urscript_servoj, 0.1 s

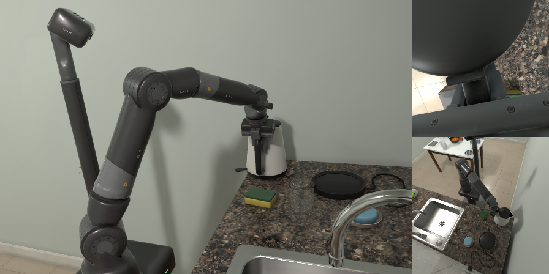R joints -41 22 18 92 4 53 -34, 374 537 140, -1 30 -95, 100 -2 -2, 24. Camera 669 -656 657, -37 86 -35, 93 35 -10
servoj([-0.7211, 0.3768, 0.3163, 1.5978, 0.0747, 0.9282, -0.5850])
rq_move(200)

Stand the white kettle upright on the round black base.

servoj([-0.6722, 0.3492, 0.3288, 1.5497, 0.1148, 0.9613, -0.6375])
rq_move(255)
